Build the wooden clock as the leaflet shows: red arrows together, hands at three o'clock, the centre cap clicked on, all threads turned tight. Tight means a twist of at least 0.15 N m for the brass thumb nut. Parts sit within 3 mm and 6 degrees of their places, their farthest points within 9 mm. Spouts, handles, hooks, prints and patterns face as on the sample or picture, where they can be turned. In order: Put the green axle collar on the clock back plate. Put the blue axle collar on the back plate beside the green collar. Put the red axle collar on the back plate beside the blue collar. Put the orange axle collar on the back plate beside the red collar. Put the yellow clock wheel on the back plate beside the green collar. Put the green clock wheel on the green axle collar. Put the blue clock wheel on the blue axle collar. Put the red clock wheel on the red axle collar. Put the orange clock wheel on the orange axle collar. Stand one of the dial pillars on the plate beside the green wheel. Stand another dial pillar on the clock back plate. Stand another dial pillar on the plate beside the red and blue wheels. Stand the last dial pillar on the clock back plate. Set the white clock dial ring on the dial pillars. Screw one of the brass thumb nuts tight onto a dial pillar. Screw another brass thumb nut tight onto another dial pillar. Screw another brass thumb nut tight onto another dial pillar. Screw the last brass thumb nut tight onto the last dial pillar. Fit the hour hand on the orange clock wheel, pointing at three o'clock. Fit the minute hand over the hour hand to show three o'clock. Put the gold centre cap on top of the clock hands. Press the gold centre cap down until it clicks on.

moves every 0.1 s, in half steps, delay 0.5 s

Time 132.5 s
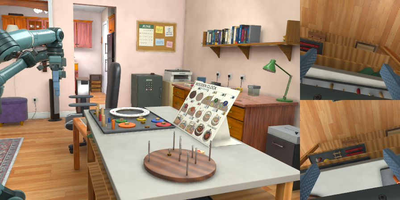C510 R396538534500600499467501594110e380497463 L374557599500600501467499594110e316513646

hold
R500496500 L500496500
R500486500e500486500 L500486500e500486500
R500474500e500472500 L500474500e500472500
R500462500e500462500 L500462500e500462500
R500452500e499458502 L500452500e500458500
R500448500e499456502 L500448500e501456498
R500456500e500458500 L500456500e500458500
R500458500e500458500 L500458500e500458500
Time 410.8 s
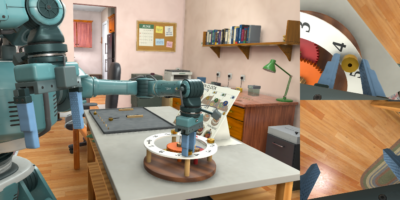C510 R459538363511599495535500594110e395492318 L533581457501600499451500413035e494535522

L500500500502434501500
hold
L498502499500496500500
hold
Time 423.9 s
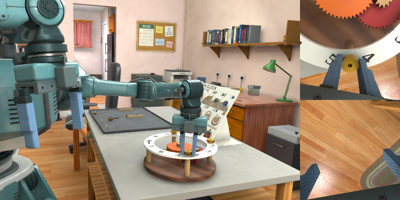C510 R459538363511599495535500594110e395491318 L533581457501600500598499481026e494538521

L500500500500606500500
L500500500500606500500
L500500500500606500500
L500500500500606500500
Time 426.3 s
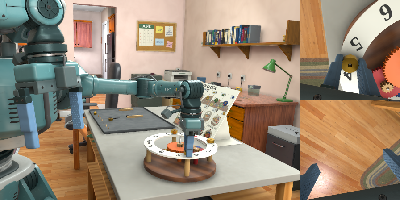C510 R459538363511599495535500594110e395491318 L533581457501600500496500600025e494535522

hold
L500500500500510500500
L500500500500520500500
L500500500500518500500
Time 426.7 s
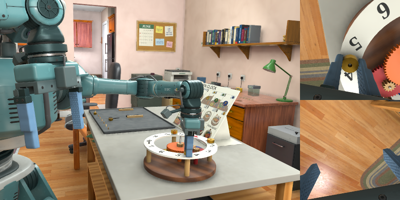C510 R459538363511599495535500594110e395491318 L533581457501600500497500600025e494535522

L500500500500510500500
hold
hold
L500500500500504500510
hold
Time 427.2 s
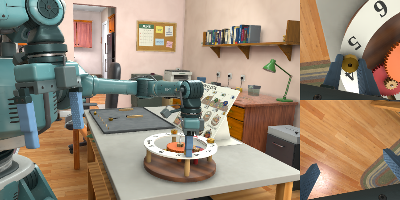C510 R459538363511599495535500594110e395491318 L533581457501600500504500600025e494535522

hold
hold
L500482500
L500450500
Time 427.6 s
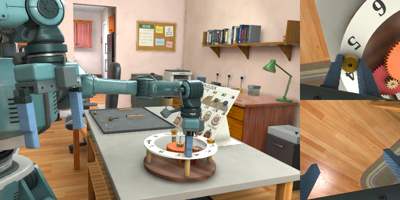C510 R459538363511599495535500594110e395491318 L533581457501600500505500600026e494535522

L489442517500494500504
L474460548500480500500
L462482572500468500500
L457496579500464500500
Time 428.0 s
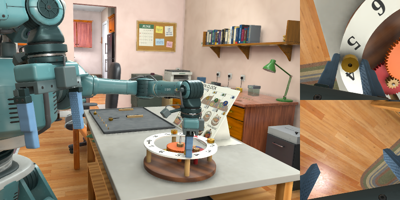C510 R459538363511599495535500594110e395491318 L533581457501600500507500600035e494535522

L456504580499462502500
L456508583499462502500
L455510585502464501500
L455510582502464501500
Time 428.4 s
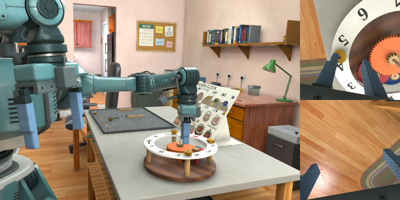C510 R459538363511599496535500594110e395491318 L529571464501600500497500600039e492532526

L455512582500464500500
L456512583500464500500
L455512585502464501500
L456512583502462501500
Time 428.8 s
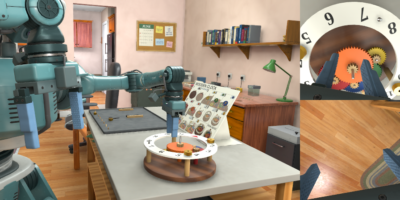C510 R459538363511599496535500594110e395491318 L519572482501600499469501595039e481532543

L455514582500462500500
L454514583499464502500
L454512583499464502500e405490526
L456514583500464500500e407490517
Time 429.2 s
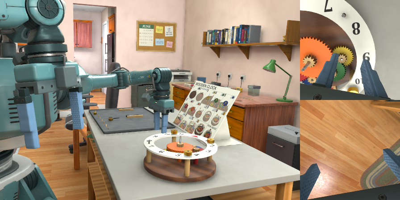C510 R459538363511599496535500594110e395491318 L509575500501600499444501583039e464531557

L456514583502464501500e412488511
L454514583502464501500
L454514583500464500500
L454514583500464500500
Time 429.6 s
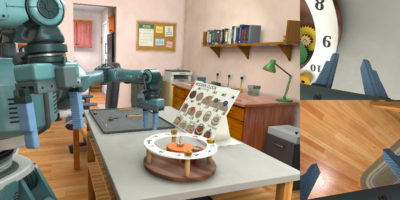C510 R459538363511599496535500594110e395491318 L499578518501600499423501563039e443527566

L455514582502464501500
L455514582502464501500e438492488
L454514583500462500500e442498486
L455514582500464500500e444500486
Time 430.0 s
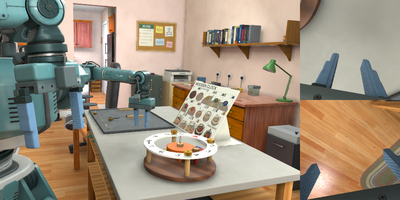C510 R459538363511599495535500594110e395491318 L490581537501600499408501539039e423524569

L455514582502464501500e452498487
L454516583502462501500e462498487
L455516582500464500500e466500488
L454514579500466500500e476506491
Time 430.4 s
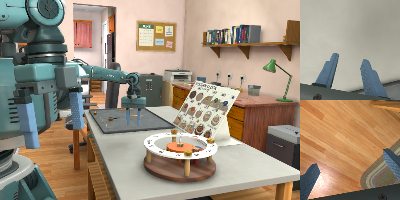C510 R459539363511599496535500594110e395491318 L480585555500600499401501512039e407521567

L462512567502470501500
L473510550502478501500
L483504530501486498500
hold
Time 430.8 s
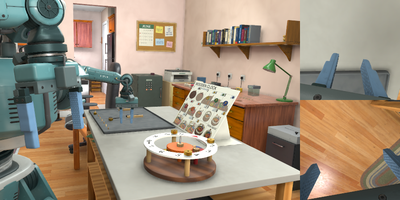C510 R459539363511599495535500594110e395491318 L470588573501600499401500484039e397521564

L499500502
hold
hold
B499501500
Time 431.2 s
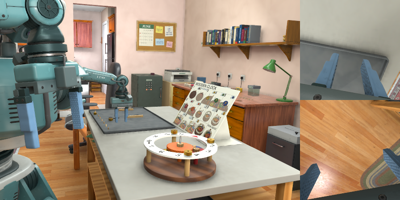C510 R459538363511599495535500594110e395491318 L463591586500600499407500464039e393522562

B496505500
B491511500
B485517500
B481522499
B478526499
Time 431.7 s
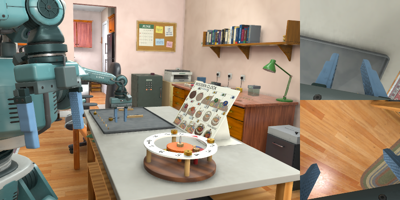C510 R459538363511599495535500594110e395491318 L462591587501600499407501463039e392522562

B475529499
B472532500
B470534500
B470535499
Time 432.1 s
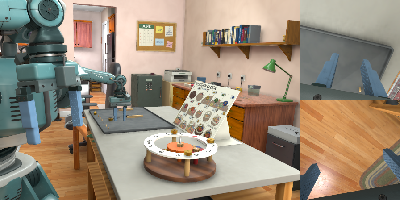C510 R457538370511599496535500594110e393491323 L460591594501600499407501463039e390522567

B470535499
B471534499
B472533500
B474530500
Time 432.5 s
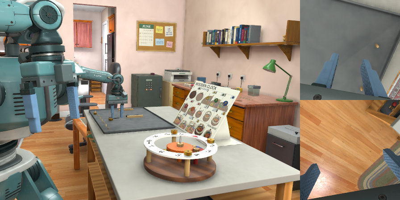C510 R450538386511599495535500594110e387491339 L454591610501600499407501463039e385522583

B477526499
B481522499
B486517500
L501500498 B490511500
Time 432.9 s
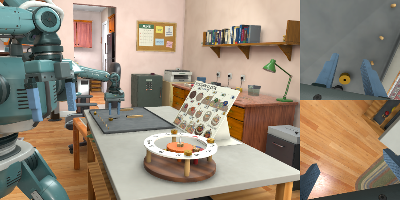C510 R443538405511599495535500594110e380491358 L448591629501600499407501464039e378522602

B495506500
hold
hold
hold
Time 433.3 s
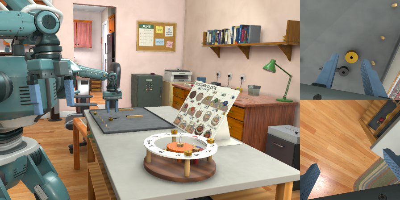C510 R438538419511599495536501593110e375491373 L443591643501600499407501464039e373522617

hold
hold
hold
L495520493500498500500
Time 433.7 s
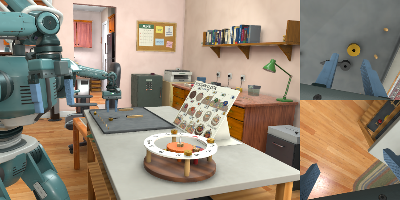C510 R437538422511599495536501593110e373491377 L442591645501600499407501464039e371522621

L492540488
L493548492500498500500
L498546499
L500536500
L500524500
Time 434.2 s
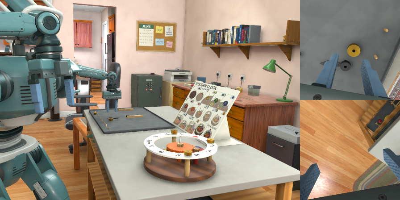C510 R437538422511599495536500593110e373491377 L442591645501600499407501464039e372522621

L500512500e502510501
hold
hold
L500500500500500500461
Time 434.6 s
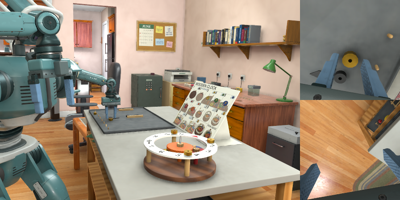C510 R437538422511599495536500593110e373491377 L441601644501600499407500462039e372524621

hold
hold
hold
hold
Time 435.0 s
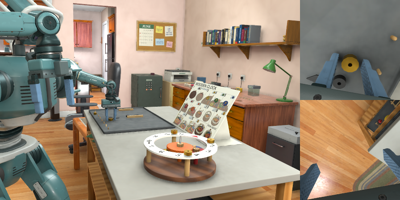C510 R437538422511599495536500593110e373491377 L441604644501600499407501462039e372525621

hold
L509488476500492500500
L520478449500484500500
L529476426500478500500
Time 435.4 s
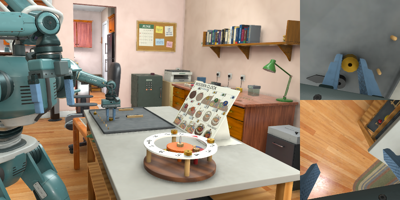C510 R437538422511599495536500593110e373491377 L441604644501600499407501462027e372525621

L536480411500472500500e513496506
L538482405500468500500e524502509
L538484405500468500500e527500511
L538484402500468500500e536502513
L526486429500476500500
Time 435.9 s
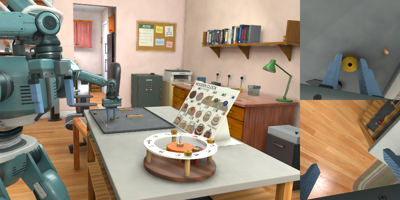C510 R437538422511599495536500593110e373491377 L443601636501600499411501455028e372524621

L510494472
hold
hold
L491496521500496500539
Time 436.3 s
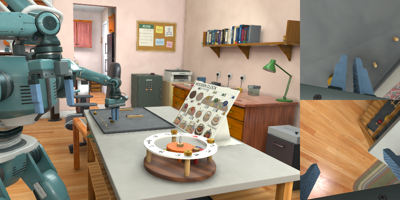C510 R437538422511599495536500593110e373491377 L451597615501600500424501436008e377523623

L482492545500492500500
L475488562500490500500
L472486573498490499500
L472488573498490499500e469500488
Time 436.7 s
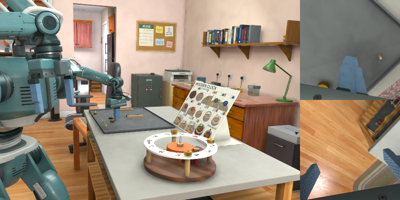C510 R437538422511599495535500593110e373491377 L453595609501600500428500430000e381523624

L473488566500490500500e476508491
L480490551500492500500e487504494
R500500500 L486496533499494502500
L495498516
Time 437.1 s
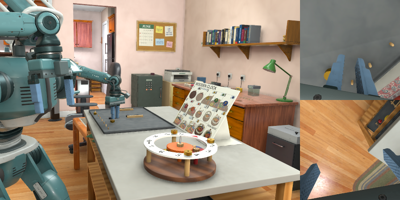C510 R437538422511599495535500593110e373491377 L450593619501600500433500426025e377522623

hold
hold
hold
L500522500
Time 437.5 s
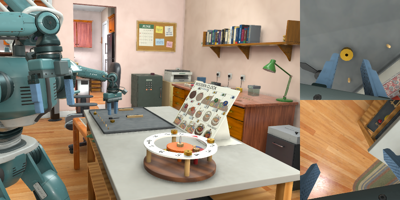C510 R437538422511599495536500593110e373491377 L445591632501600499438500422039e371523621

L502542501501500498500
L502548501
L500544500
L500534500e503512503
L500524500e503512503
